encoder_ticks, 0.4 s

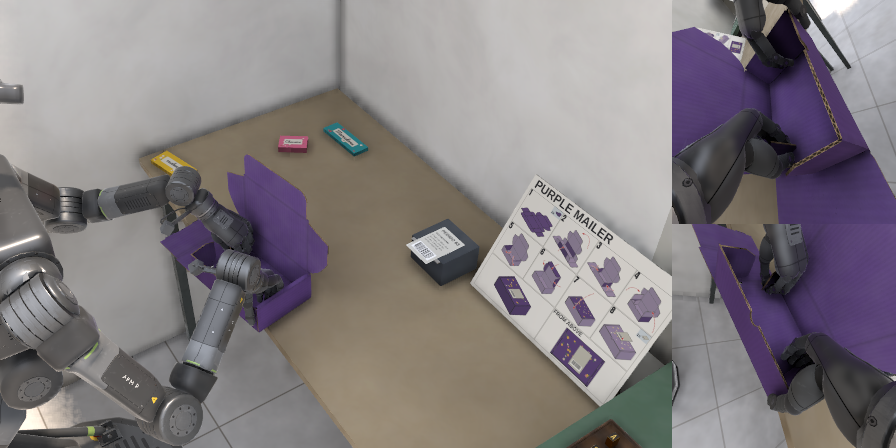R joints 26 19 -26 108 33 -88 -9, 449 -116 818, -4 -11 -99, 73 68 -10, 58, tips 15 10 124, 21 83 125, 4 84 125, -12 84 122, -26 87 109. L joints 31 20 -35 98 39 -71 -31, 498 80 797, 22 11 -97, -44 90 0, 0, tips 16 -37 123, 21 -50 123, 5 -49 124, -12 -50 120, -27 -52 109. Torso joints 290. Base. Camera -50 -1238 2166, 40 63 -67, 84 -54 0
2343,2266,1755,3279,2422,1047,1941,58,15,10,124,21,83,125,4,84,125,-12,84,122,-26,87,109,2405,2280,1655,3159,2496,1241,1696,0,16,-37,123,21,-50,123,5,-49,124,-12,-50,120,-27,-52,109,290,0,0,2048

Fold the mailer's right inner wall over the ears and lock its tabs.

2312,2311,1796,3275,2536,1125,1802,61,15,10,124,21,84,125,4,84,125,-12,85,122,-31,85,110,2395,2280,1648,3137,2496,1253,1684,0,17,-57,116,21,-44,121,5,-47,123,-12,-50,120,-27,-53,109,288,0,0,2048
